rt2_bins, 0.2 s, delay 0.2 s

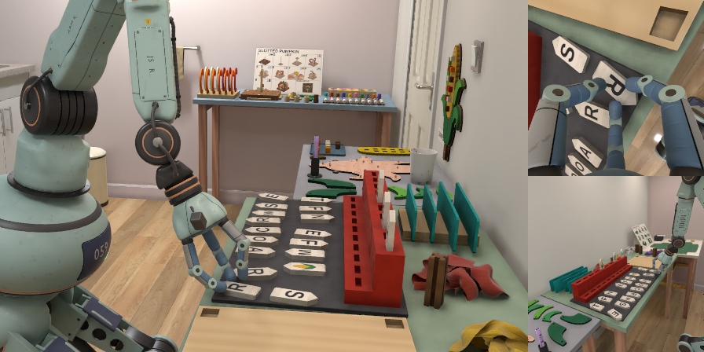R 363 -240 769, 51 -12 -86, -84 17 -52, 29, tips 0 -22 146, 19 11 146, -20 11 146. Base. Camera 527 -1133 1204, -12 95 -27, 99 13 2

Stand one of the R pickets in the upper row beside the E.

0 128 128 128 128 128 128 222 128 129 127 122 125 126 133 125 126 128 128 128
